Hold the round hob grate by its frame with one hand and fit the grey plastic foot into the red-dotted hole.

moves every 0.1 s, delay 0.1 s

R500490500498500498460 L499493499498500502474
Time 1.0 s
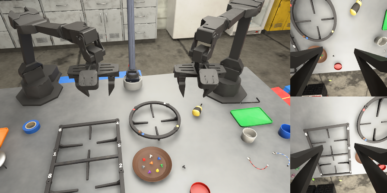C539 R463606379498600501600502503066 L543606378501600502600499502066

R506496493498503496460 L498501502498502501500
R514505483497508493460 L495515507498506501500
R525516471496514489465 L492532514499510500500
R533525459495519486500 L487546520499514500500
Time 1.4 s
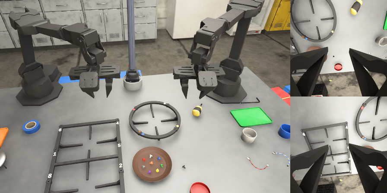C539 R466609377502600500600498498034 L543611379502600502600498498040

R538530452494521484500 L485554523500515500500
R541532450495522483500 L485558522500515500500
R542532450496522482500 L487556519500513500500
R543532450496522481500 L489550515500510500500
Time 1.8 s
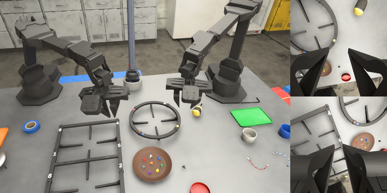C539 R476620365514599495596485478017 L539626384503600502599498485040

R542532450497521481500 L492540511500508500500
R541532451498521481500 L494531508
R537530456498518483500 L496521505499504501500
R532526461499516485500 L497512503499503501500
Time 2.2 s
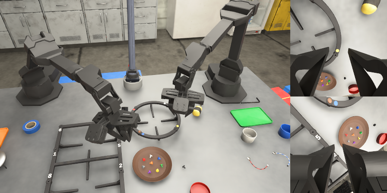C539 R489635351529595489585469458017 L537639388503600502597497478040

R526520468498512487500
R520513475499509490500
R514504481498506492500 L498499501
R509496487498504494500
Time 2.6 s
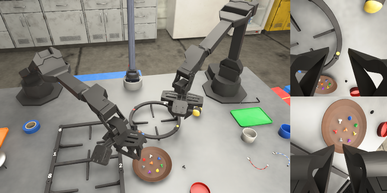C539 R496646343537592486576462447017 L537642388503600502597498477040

R505490490
R504487492498502496500
R503485493
hold
